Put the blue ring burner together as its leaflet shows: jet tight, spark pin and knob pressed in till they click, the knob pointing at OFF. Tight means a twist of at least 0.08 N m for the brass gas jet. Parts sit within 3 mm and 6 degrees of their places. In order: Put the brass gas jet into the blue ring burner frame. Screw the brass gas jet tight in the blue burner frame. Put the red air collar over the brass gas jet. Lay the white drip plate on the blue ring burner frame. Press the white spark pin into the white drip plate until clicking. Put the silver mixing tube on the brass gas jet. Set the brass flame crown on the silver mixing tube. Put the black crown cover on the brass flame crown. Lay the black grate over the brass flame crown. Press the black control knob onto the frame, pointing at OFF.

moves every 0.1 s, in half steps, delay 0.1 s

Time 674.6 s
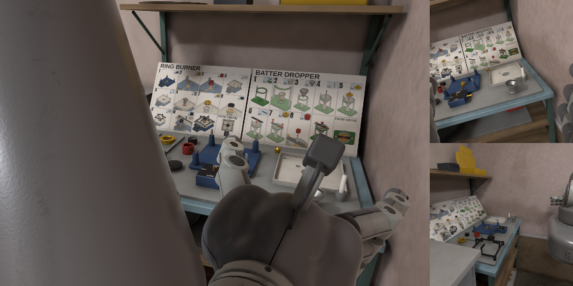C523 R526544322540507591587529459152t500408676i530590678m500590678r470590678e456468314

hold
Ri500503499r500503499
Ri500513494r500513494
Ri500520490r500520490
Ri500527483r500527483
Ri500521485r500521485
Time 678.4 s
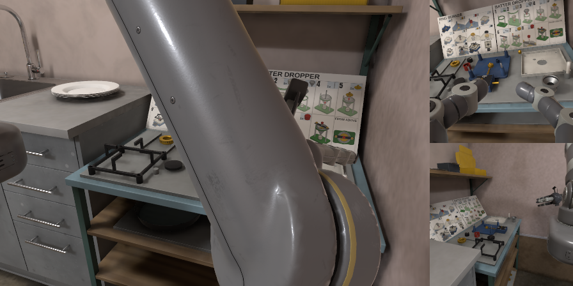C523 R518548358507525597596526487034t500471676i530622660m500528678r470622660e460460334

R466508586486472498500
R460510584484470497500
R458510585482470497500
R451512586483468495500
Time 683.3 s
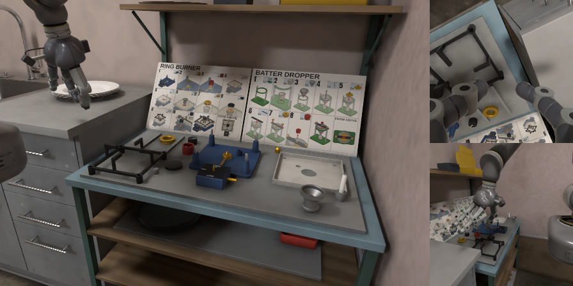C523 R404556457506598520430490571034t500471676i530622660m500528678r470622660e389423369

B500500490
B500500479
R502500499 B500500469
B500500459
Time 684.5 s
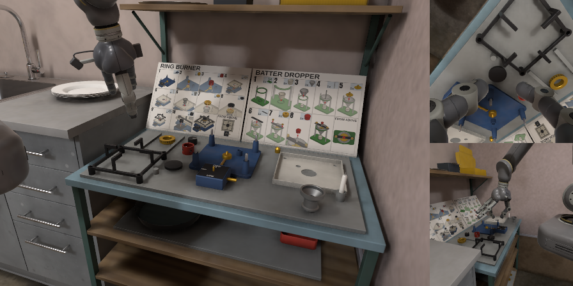C523 R450556437514598516466490594034t500471676i530622660m500528678r470622660e400423363

B500500424
B500500427
B500500432
B500500438
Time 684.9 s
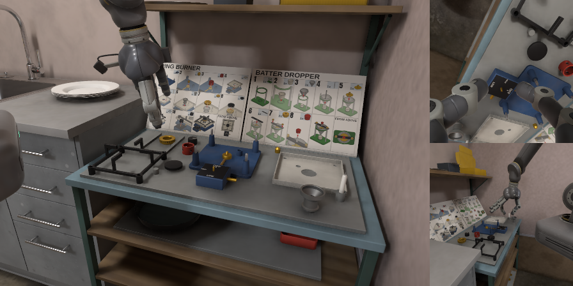C523 R471556416517598512491490599034t500471676i530622660m500528678r470622660e403423359

B500500446
B500500454
R499498502 B500500464
B500500474
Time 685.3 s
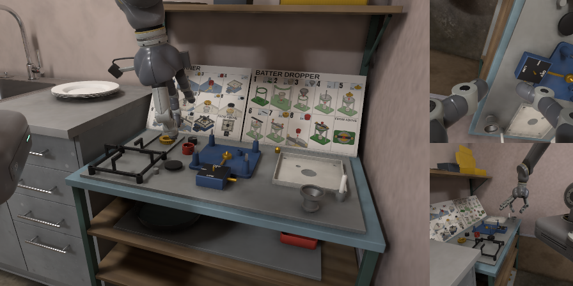C523 R480556404518598510505489599034t500471676i530622660m500528678r470622660e405423355

B500500484
R499500502 B502500493
B511500499
B526500501
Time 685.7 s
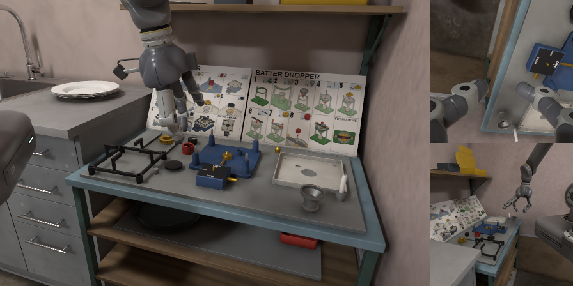C523 R483556400519598509509489599034t500471676i530622660m500528678r470622660e407423355

B537500501
B539500501
B530500501
B515500501
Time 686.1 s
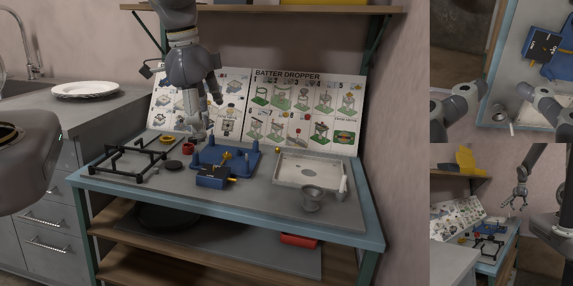C523 R499556406519598509509490599034t500471676i530622660m500528678r470622660e422423360

B505500507
B504500522
B508500539
R501502502 B512501552
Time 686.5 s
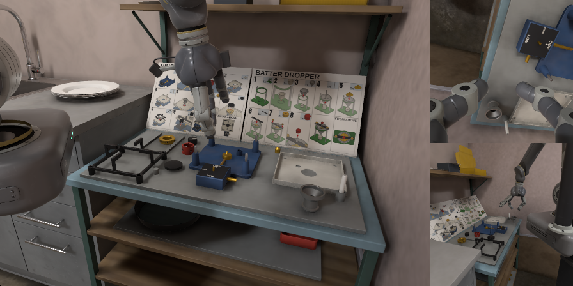C523 R497556411518598510504489599034t500471676i530622660m500528678r470622660e424423363

B514501561
R498500501 B514501566
B514501566
B514501562
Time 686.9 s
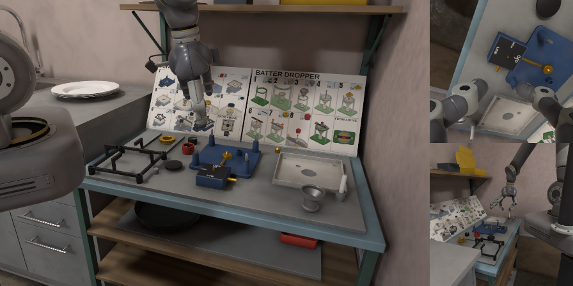C523 R489556431516598513485490598034t500471676i530622660m500528678r470622660e426423370

B512501554
B509501541
B506500525
R501500498 B503500510
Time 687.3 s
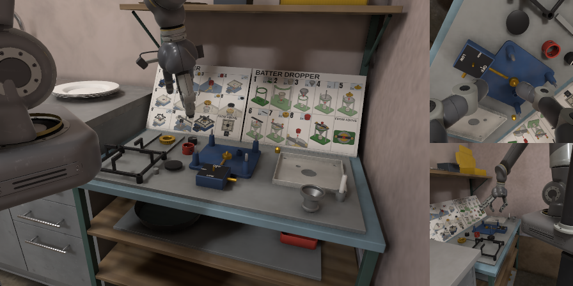C523 R481556446514598515471490595034t500471676i530622660m500528678r470622660e427423375

R503500497
hold
hold
hold
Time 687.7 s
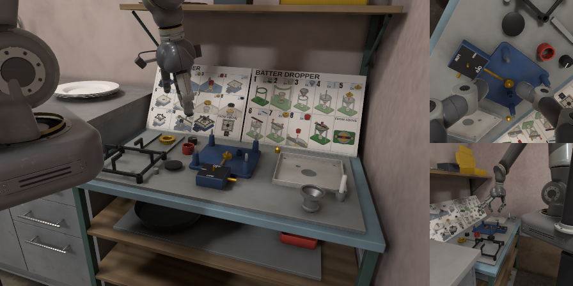C523 R480556447514598515470490595034t500471676i530622660m500528678r470622660e427423375

R513504504t500499500i500504496m500499500r500504496
R529510509
R554522516
R574532524i500505496r500505496
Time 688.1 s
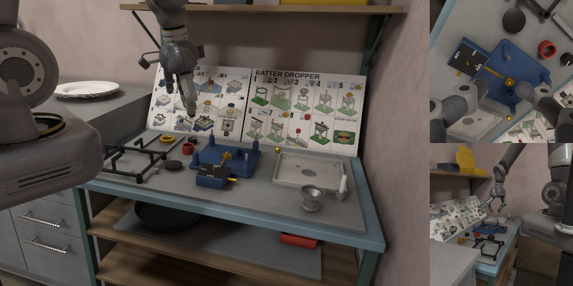C523 R485558448514598515470490595034t500471676i530622660m500528678r470622660e433425380

R587538530500498500500
R595540533i500502498r500502498
R595538533500496500500
R594538535499496498500
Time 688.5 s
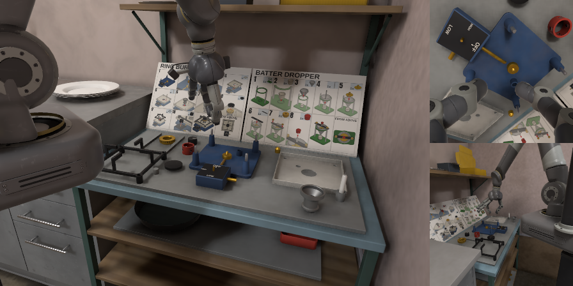C523 R507567455513598515468490594034t500471676i530625657m500528678r470625657e451431392

R596538535499496498500
R595538537501496498500
R596538535501496498500
R596538535501494498500
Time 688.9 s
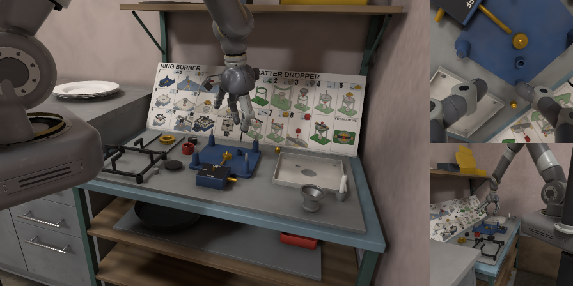C523 R526575462513598514466491594034t500471676i530625657m500528678r470625657e467442401

R595536537501494498500
R592536536501496498500
R574532537498492499500
R554524537496486499500
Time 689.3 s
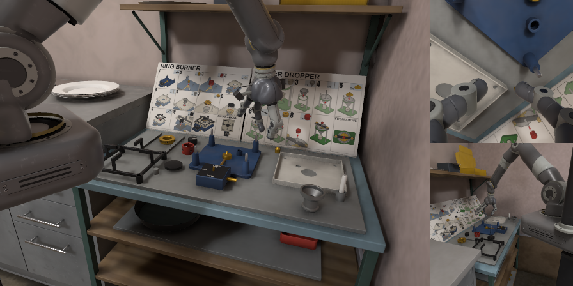C523 R547584471511599513461493592034t500471676i530625657m500528678r470625657e481457408

R534516531494478498500
R521512527494470500500
R515510525491466502500
R513508525491466502500
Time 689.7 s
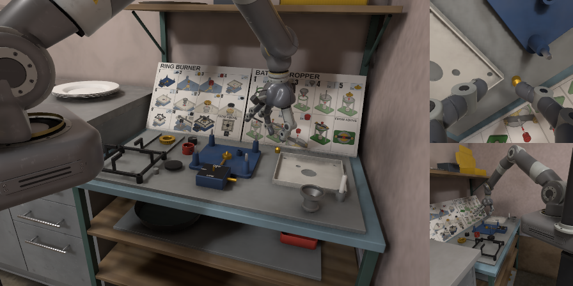C523 R553587477508599509442497582034t500471676i530625657m500528678r470625657e487467412

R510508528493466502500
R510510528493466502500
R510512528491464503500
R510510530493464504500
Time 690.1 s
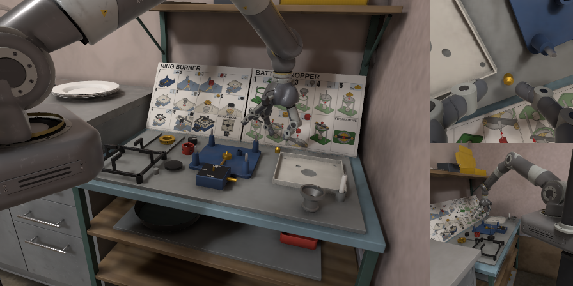C523 R556590483504600504422500563034t500471676i530625657m500528678r470625657e491477417

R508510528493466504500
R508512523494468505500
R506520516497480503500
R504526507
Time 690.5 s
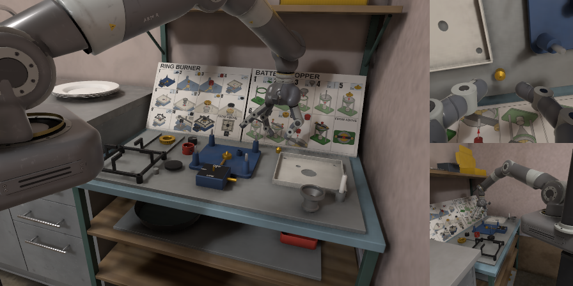C523 R557592488500600501411500545034t500471676i530625657m500528678r470625657e493488421

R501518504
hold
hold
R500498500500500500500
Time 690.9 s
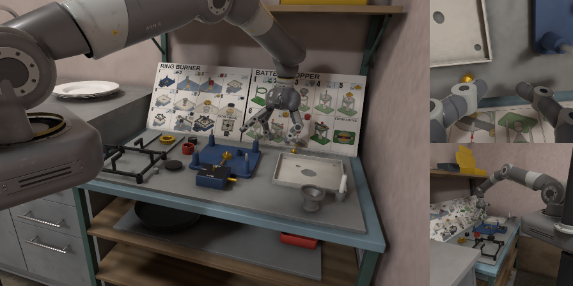C523 R557595489500600500410500544034t500471676i530625657m500528678r470625657e494490422

hold
hold
R514496496505500497500
R530492490510500495500
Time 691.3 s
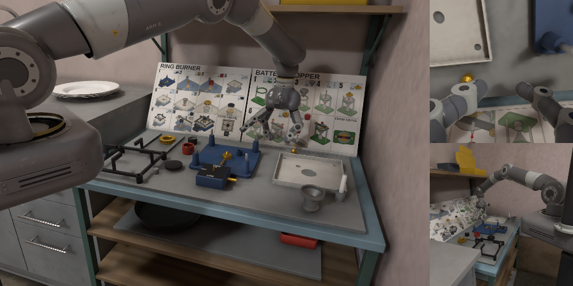C523 R559594488501600503410500544034t500471676i530625657m500528678r470625657e494489421

R553486483517500493500
R566486480522500490500
R550500486517500491500
R523516492510500495500
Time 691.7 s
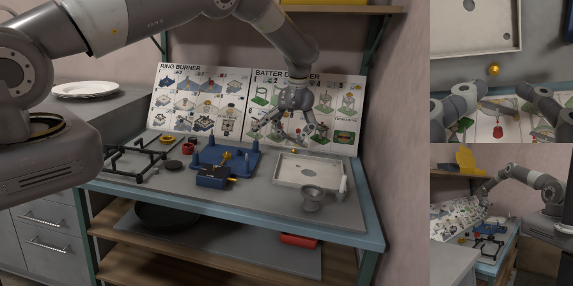C523 R570593485507599514410500544034t500471676i530625657m500528678r470625657e498487414

R506516500
hold
hold
hold
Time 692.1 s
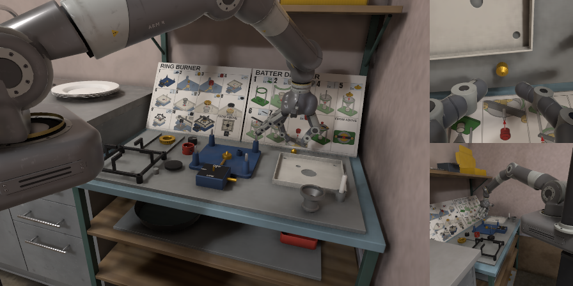C523 R571595485508598516410500544034t500471676i530625657m500528678r470625657e499487413

hold
R500512500
R498526499
R498538499
R498542499
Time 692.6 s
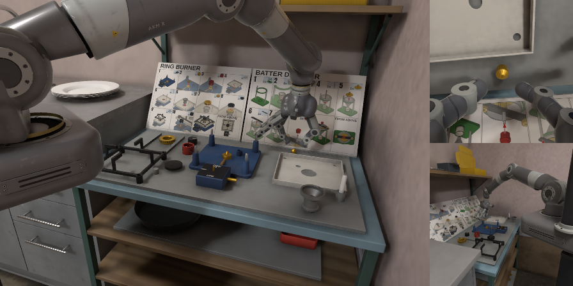C523 R571600485508598516410500544034t500471676i530625657m500528678r470625657e500490413

R500534500
R500522500
R500510500
hold
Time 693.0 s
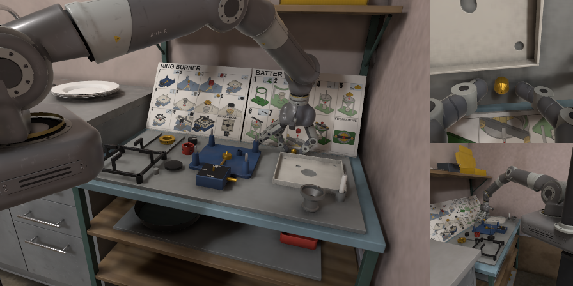C523 R571605485508598516410500544033t500471676i530625657m500528678r470625657e501493414

Rt500499500
hold
Rt500504500m500496500
Rm500495500
Rm500495500
Rt500505500m500495500
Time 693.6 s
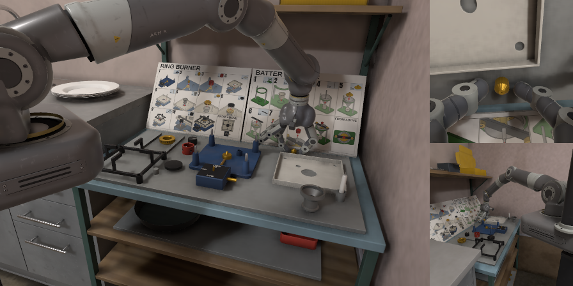C523 R571605485508598516410500544027t500473676i530625657m500523678r470625657e501493414

R498504499m500495500
Rt500505500m500495500
Rt500505500m500495500
Rt500505500m500495500
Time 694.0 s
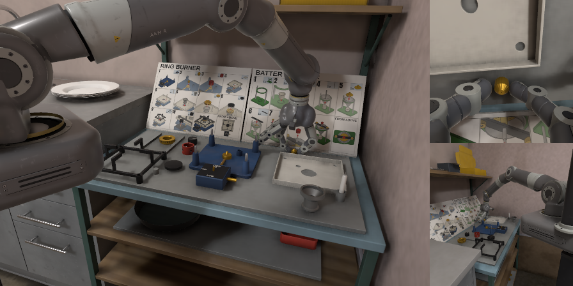C523 R571605485508598516410501544017t500477676i530625657m500518678r470625657e501493414

Rt500505500m500498500
Rt500502499i500499501m500496498r500499501
Rt500504498i500494505m500492497r500494505
Rt500505498i500493506m500490496r500493506
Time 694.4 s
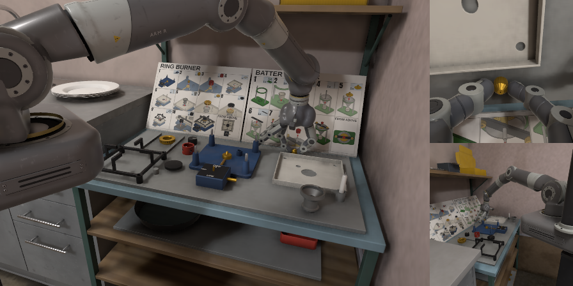C523 R571605485508598516410501544015t500479676i530623658m500517678r470623658e501493414

R498502501i500492506r500492506
R498490501i500492506r500492506
R498472499i500492506m500492497r500492506
R500444500t500506498i500492505r500492505
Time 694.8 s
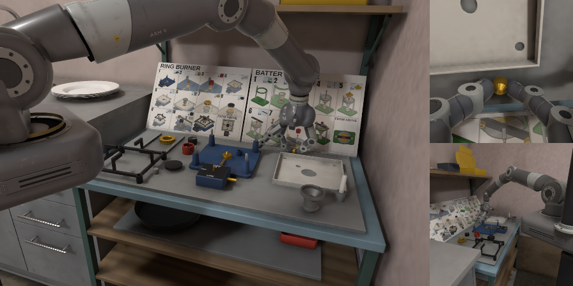C523 R571602485508598516410500544014t500479676i530613666m500516678r470613666e500491413

R499424498t500504499i500492505m500495499r500492505
R493418488i500493504r500493504
R483426474t500503499i500498501m500496499r500498501
R473440456499494502500i500501499r500501499
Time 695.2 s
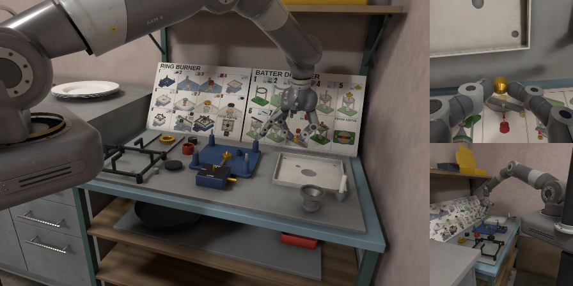C523 R570588483508598516410500544014t500479676i530605671m500517678r470605671e497478409

R465458442499486502500i500503498m500495498r500503498
R458472431498476501500m500494498
R452480425498468501500t500504498i500500501m500493497r500500501
R446488417498466501500t500505498i500497502m500492497r500497502
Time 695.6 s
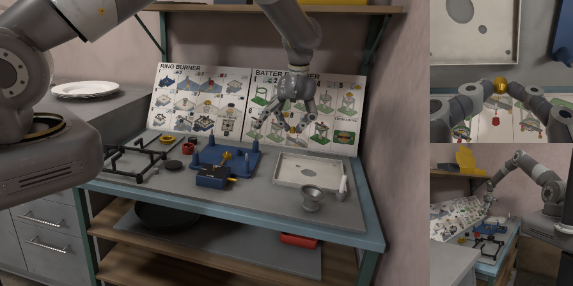C523 R560578468506598516404501528014t500479676i530608669m500516678r470608669e493463397

R444494410497466503500i500493504r500493504
R444496410499468504500m500491497
R442498409499470502500i500494503r500494503
R442500409499470502500i500494503r500494503
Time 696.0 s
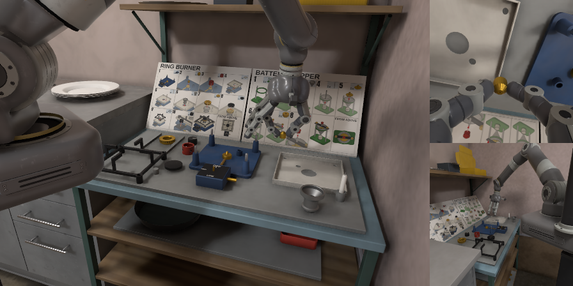C523 R549577451502599516400501507014t500479675i530601673m500516678r470601673e488452381

R442500409499470502500
R444502410499470502500
R444504410501470502500i500497501m500492497r500497501
R452510423501472502500
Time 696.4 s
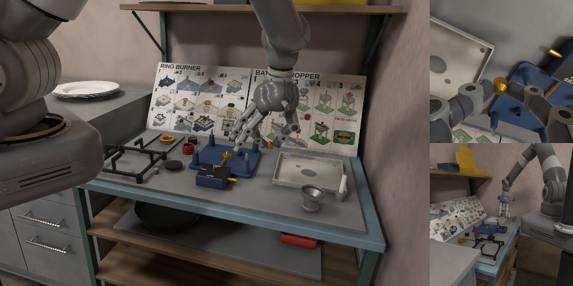C523 R536578431498599517401501484014t500479675i530596676m500516678r470596676e481444367

R462518438499474502500e499502441
R475524459499484504500e512514447
R485524473499494502500e515516463
R490524484499498502500e517516472
